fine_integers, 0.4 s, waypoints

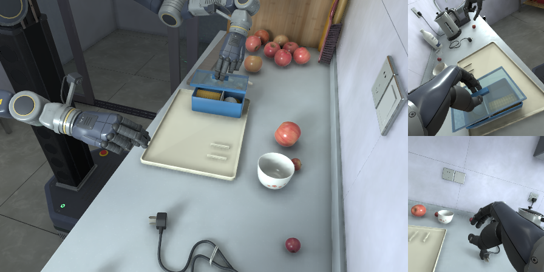R 480 -340 172, 64 30 -70, 77 -28 58, 20, tips 15 30 124, 23 64 125, 6 64 125, -10 40 66, -22 39 59. L 575 70 141, -18 -2 -98, -6 100 -1, 9, tips 15 -35 124, 23 -59 125, 6 -60 125, -10 -42 56, -22 -42 51. Base. Camera 743 -773 624, -19 73 -66, 96 27 3
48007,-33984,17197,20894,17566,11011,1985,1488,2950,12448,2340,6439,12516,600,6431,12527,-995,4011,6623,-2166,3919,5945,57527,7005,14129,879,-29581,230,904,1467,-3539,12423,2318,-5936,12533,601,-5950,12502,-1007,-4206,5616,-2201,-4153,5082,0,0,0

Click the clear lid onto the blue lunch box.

47986,-33980,17222,20892,17565,11013,1984,1498,2966,12423,2339,6446,12515,598,6418,12551,-997,4011,6654,-2134,3876,5948,57394,7266,11086,492,-29578,182,0,1622,-5154,11886,2184,-5062,12241,562,-5188,12162,-1052,-4154,5683,-2170,-4152,5070,-9,-3,0
